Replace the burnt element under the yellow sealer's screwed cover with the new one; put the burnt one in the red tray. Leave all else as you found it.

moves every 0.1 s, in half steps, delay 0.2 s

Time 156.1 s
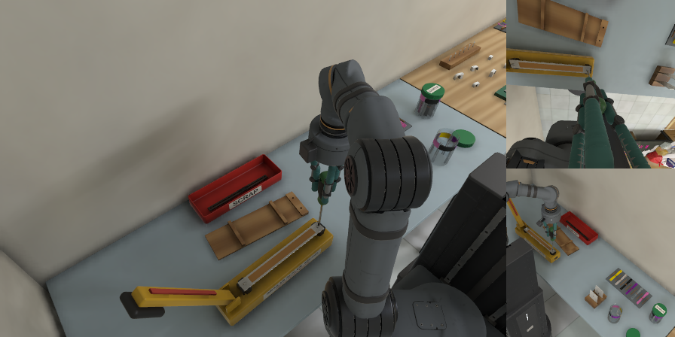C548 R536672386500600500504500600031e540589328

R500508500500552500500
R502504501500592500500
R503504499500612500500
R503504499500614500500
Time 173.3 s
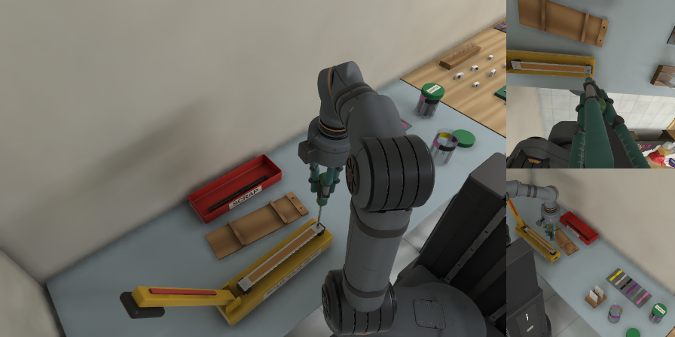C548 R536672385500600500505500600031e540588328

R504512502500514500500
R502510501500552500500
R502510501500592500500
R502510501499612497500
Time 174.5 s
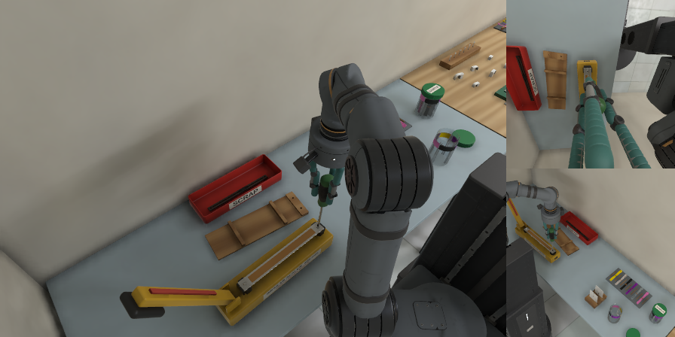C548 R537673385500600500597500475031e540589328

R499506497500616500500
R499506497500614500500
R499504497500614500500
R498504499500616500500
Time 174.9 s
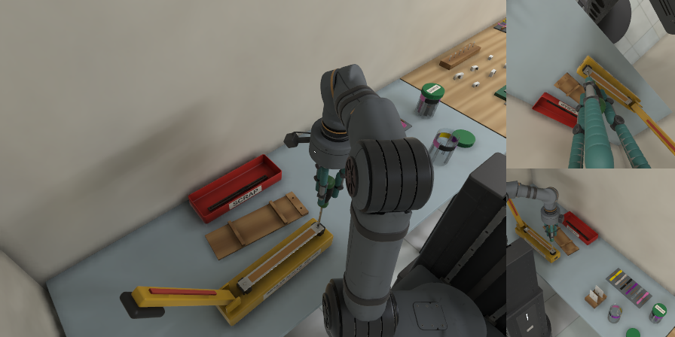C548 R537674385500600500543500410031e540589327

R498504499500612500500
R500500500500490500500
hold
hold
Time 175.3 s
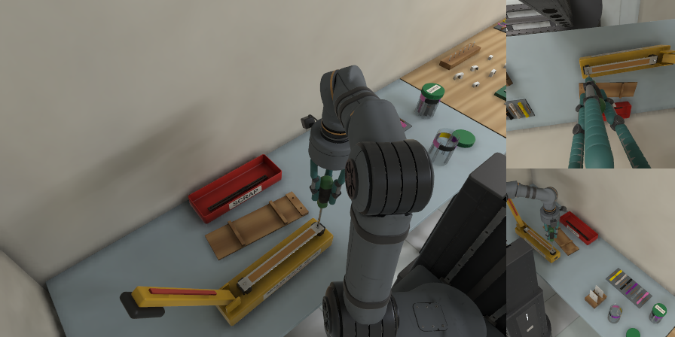C548 R537674385499600500473500404031e540589327

hold
hold
R500498500500508500500
R500496500500514500500
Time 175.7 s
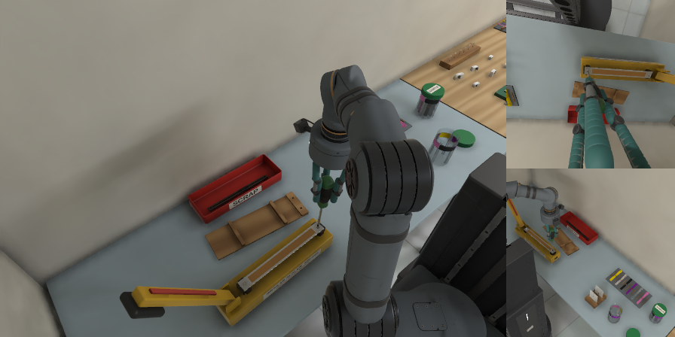C548 R537674385499600500495500400031e540589327

R500492500500510500500
R500488500
R499486502
R500486500
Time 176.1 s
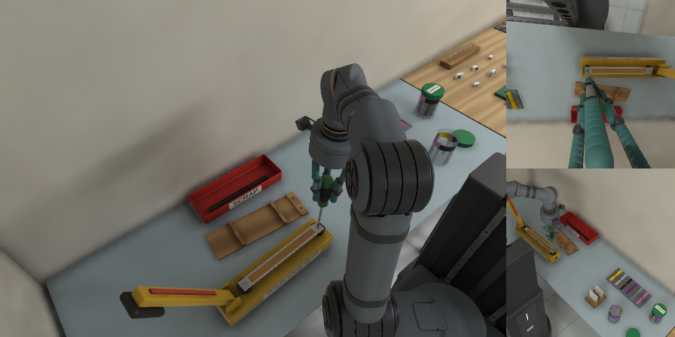C548 R537673385500600500489500401031e540589326

R500492500
hold
hold
R488498492500470500500
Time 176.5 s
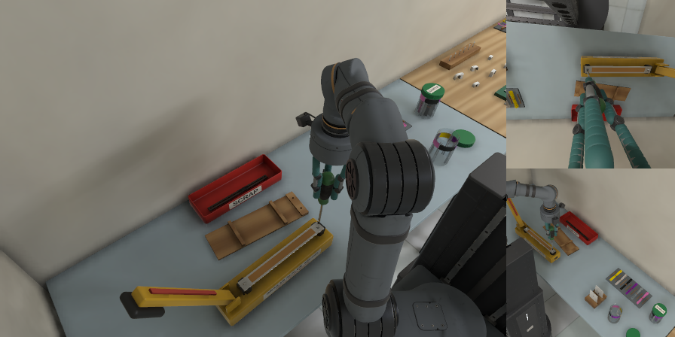C548 R537670385500600500489500401031e540589326

R478496482500438500500
R468494475500412500500
R464494470500394500500
R462494469500386500500
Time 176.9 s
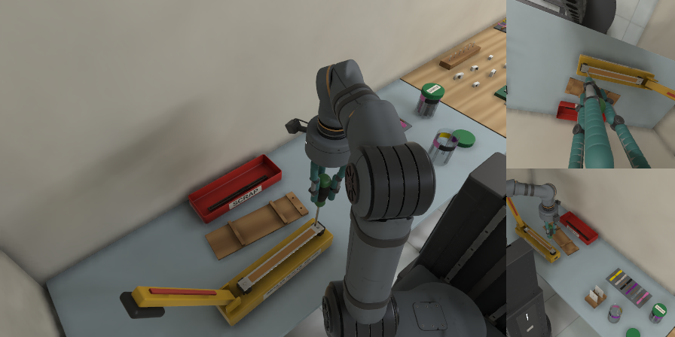C548 R534670382500600500520500402031e540589324

R460494468500382500500
R461496467500382500500
R458496467500382500500
R458496467500384500500
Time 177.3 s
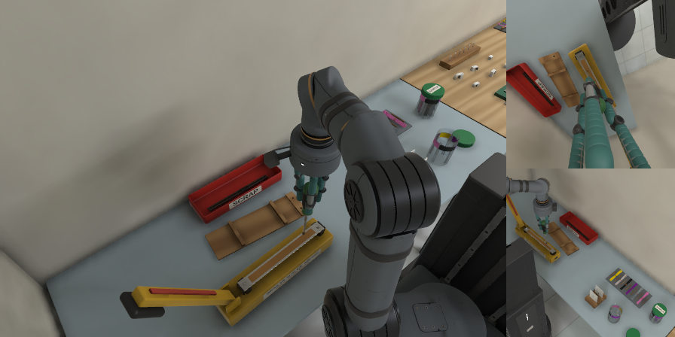C548 R525669375500600500587500452031e539588319

R460498468498382499500
R460498468497382501500
R460498468499382502500
R460498468499384502500
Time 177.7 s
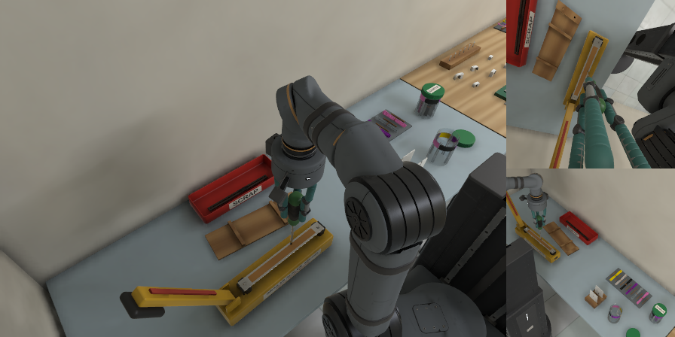C548 R516668368501600500593499537031e538588314

R461498467500384500500
R460500468500382500500
R460500468500382500500
R460500468500384500500
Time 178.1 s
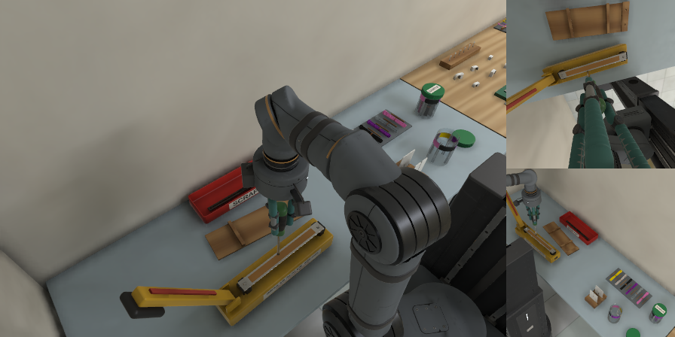C548 R508668361500600500530500595031e538587311

R460502468499384502500
R458502467499382502500
R460502468500382500500
R460502468500384500500
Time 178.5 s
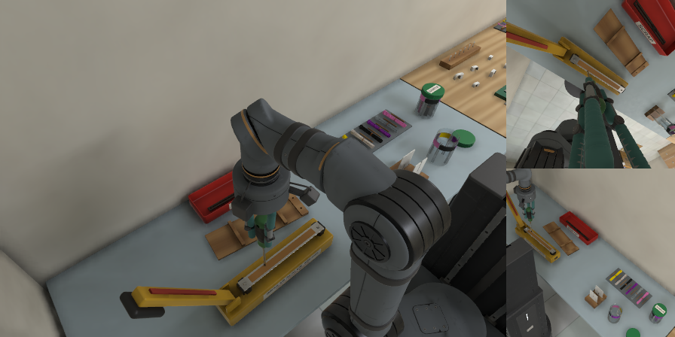C548 R499668354500600500445500584031e538587310

R462504469500386500500
R468502475499402502500
R474502480499424502500
R485500490499458502500
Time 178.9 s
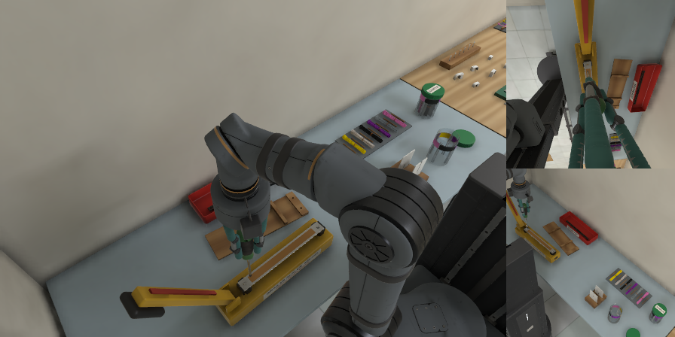C548 R491669347500600500401500513031e536587310

hold
hold
hold
hold
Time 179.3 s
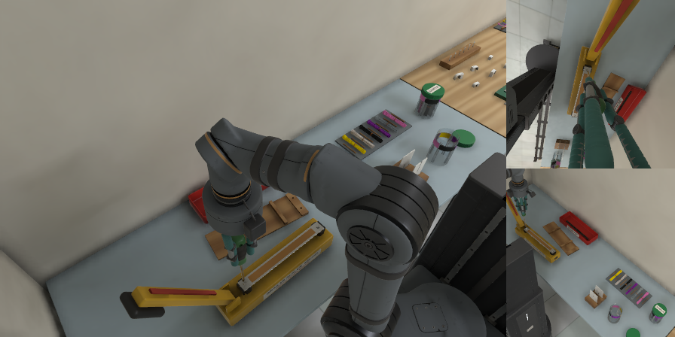C548 R488669345500600500401500486031e536587311

hold
R502510501
R505520503
R504520502
R501512503501502498500
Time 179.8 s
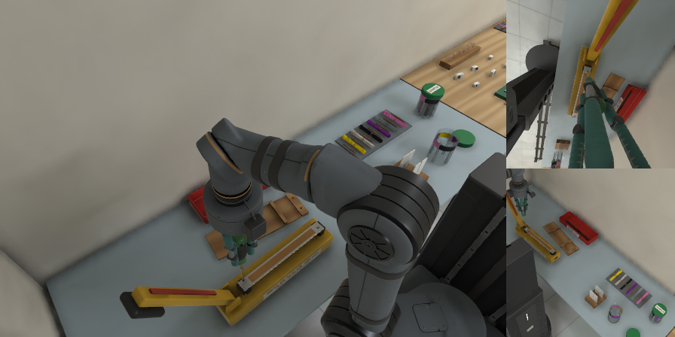C548 R488670345500600500401500487031e536587311

R500508500501510498500
R502510501500526500500
R502508501500564500500
R499508502499598497500
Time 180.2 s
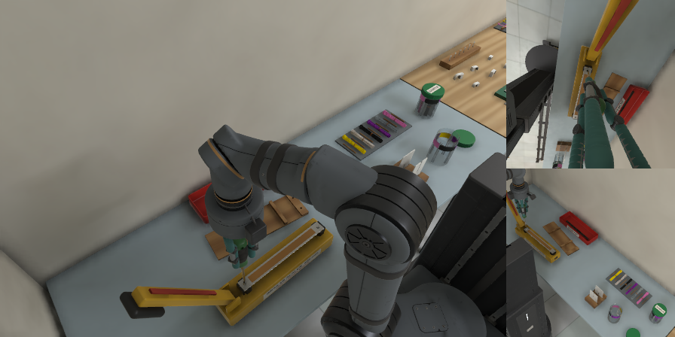C548 R488673345499600500401499490031e535587311

R499508502499614497500
R501508503499616497500
R501508503498618499500
R501508503499618497500
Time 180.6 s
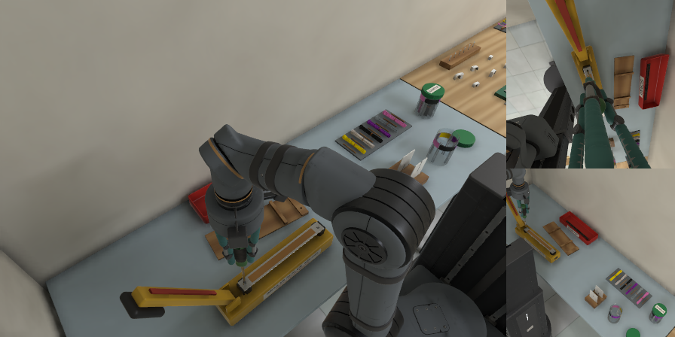C548 R488673346499600500414499551031e534588310

R501508503499618497500
R504508502501618498500
R504508502500618500500
R504508502500616500500
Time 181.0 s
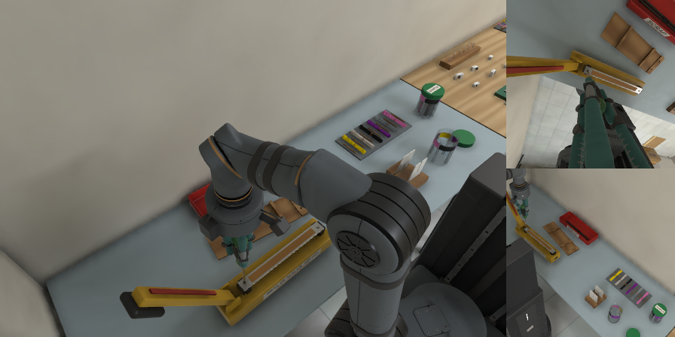C548 R488673346500600500484500599031e533588309

R502508501499618497500
R502508501499618497500
R503508499501618498500
R504508500501618498500
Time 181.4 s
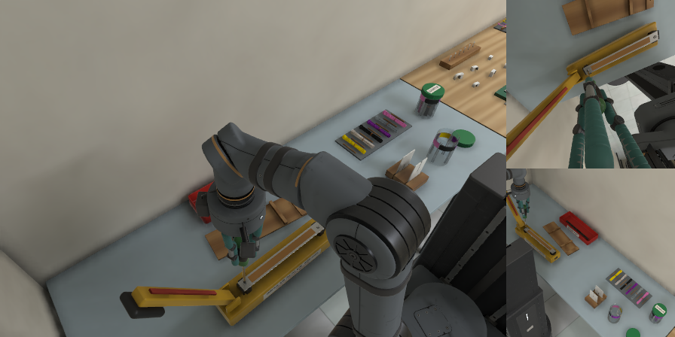C548 R489673347499600500565501576031e532589308

R503508499501618498500
R503508499499618497500
R503508499501618498500
R503508499501618498500
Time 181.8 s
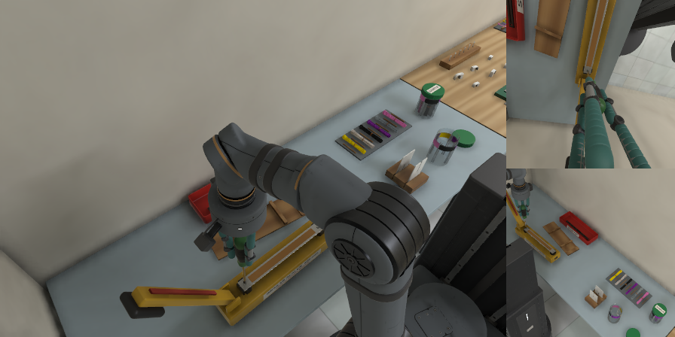C548 R489673346499600500600501497031e532589307

R501508498501616498500
R501508498499616497500
R500508500499618497500
R500508500499618497500
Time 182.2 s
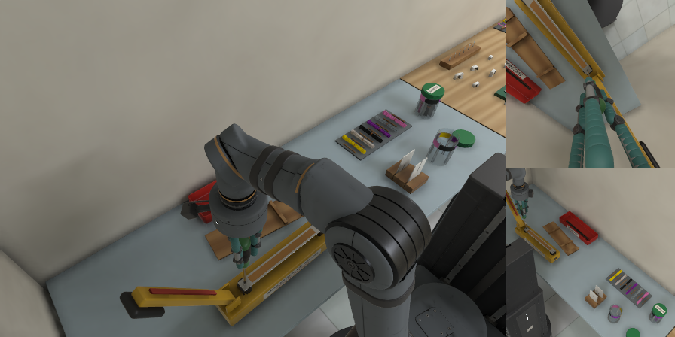C548 R489673346499600500562501422031e532590305

R498508499499618497500
R498508499501618498500
R500508500501618498500
R500508500499608497500
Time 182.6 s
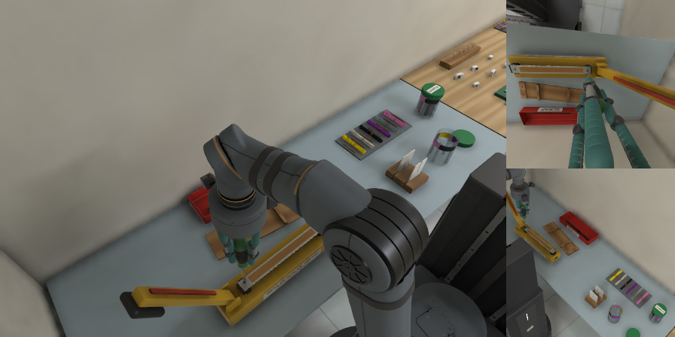C548 R489673346499600499480499402031e531590305

R499508502499568497500
R500508500499526497500
hold
hold
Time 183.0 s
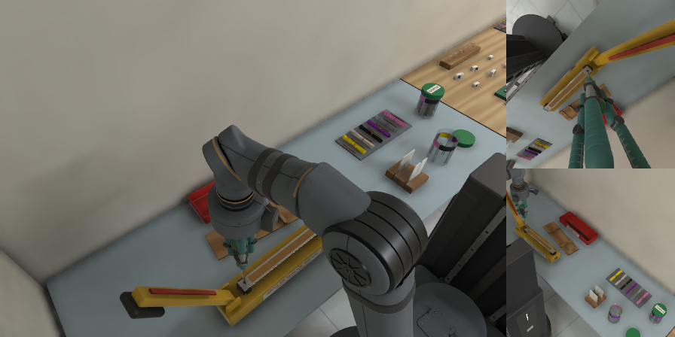C548 R489673345499600500420499440031e531591305

R502500501501484498500
R502494501501462498500
R502492501501428498500
R503496499501398498500
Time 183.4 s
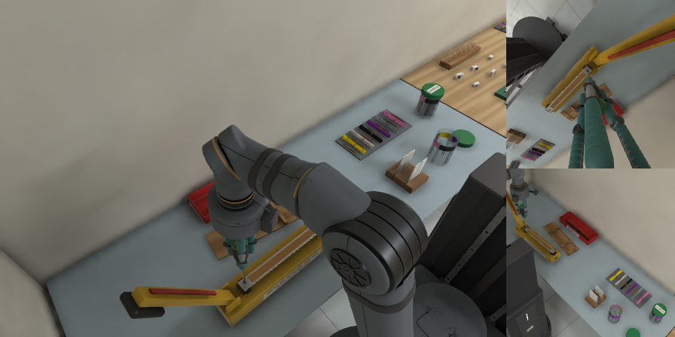C548 R489673345499600500421499438031e531591305

R503500499501384498500
R502500501500382500500
R501498503500382500500
R503498504500382500500
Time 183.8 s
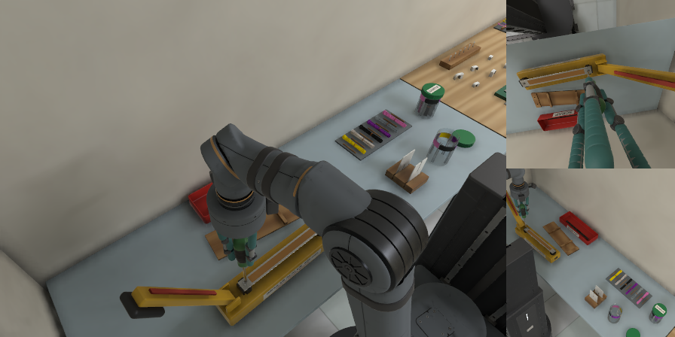C548 R489672345500600500479500402031e531590305

R501500503500382500500
R501500503500382500500
R498500504500382500500
R498500504500380500500
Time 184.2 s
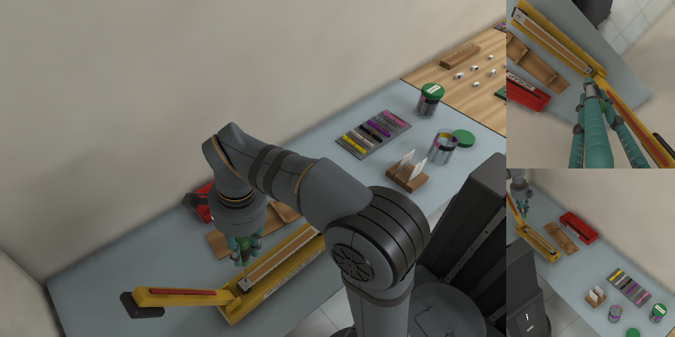C548 R490672346500600500562500422031e532589306

R499500502498380499500
R497500501498380499500e496502503
R497500501500382500500
R498500499500382500500
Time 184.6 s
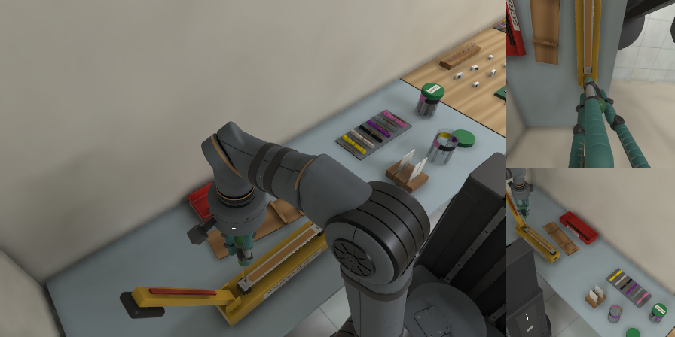C548 R489672347500600500600500500031e532589307

R497500501500382500500
R497500501500382500500
R498500499500382500500
R499500497500380500500
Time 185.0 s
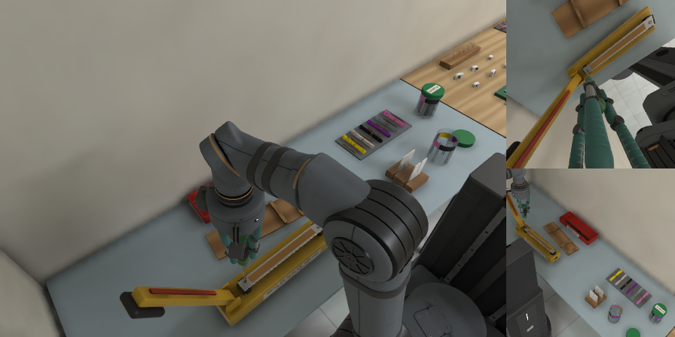C548 R489672347500600500563500578031e532589308

R498500499500380500500
R498500499500386500500
R499500497500412500500
R501498498500444500500
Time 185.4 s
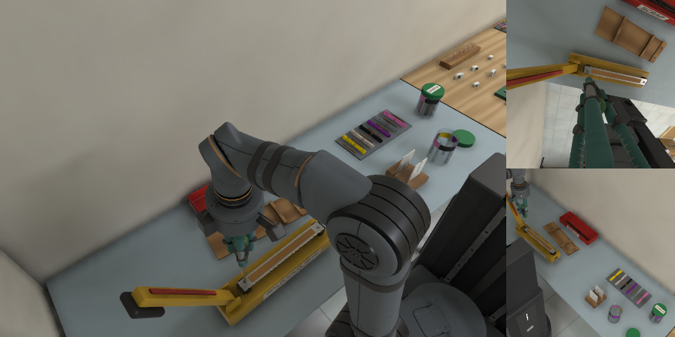C548 R488672346500600500479500598031e533588309

R500498500500472500500
hold
R500500500500498500500
R500500500
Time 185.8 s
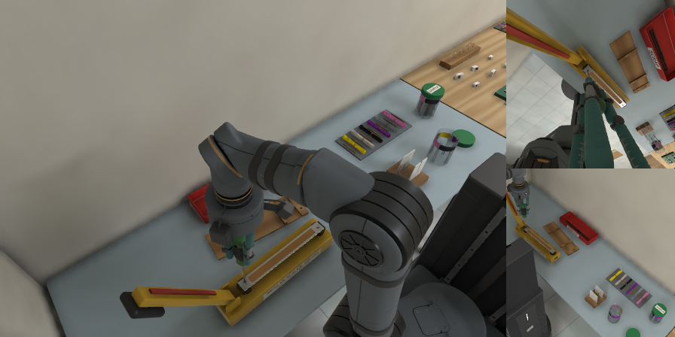C548 R488672346500600500437500577031e534588310

hold
hold
R500506500500504500500
R498510499500514500500
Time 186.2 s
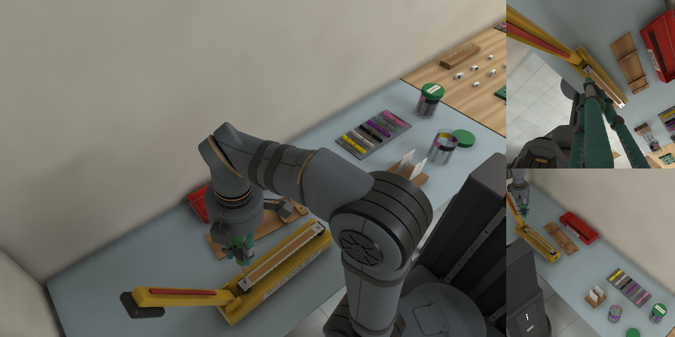C548 R488672346500600500436500577031e534588310

R500508500500552500500
R502504501500592500500
R502504501500612500500
R502504501498616499500
